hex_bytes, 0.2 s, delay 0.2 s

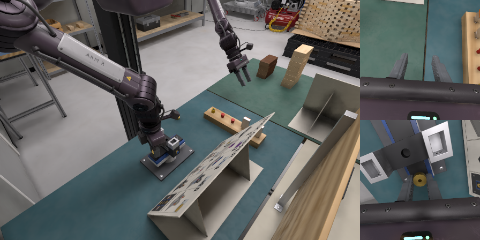R -100 564 438, 0 100 0, 51 0 -86, 24. L 319 519 828, 46 77 -45, -69 0 -72, 46. Base. Camera 1455, -1 68 73, 100 2 0

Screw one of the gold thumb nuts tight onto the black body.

800800800800800800FFC800800800800800800955800800800
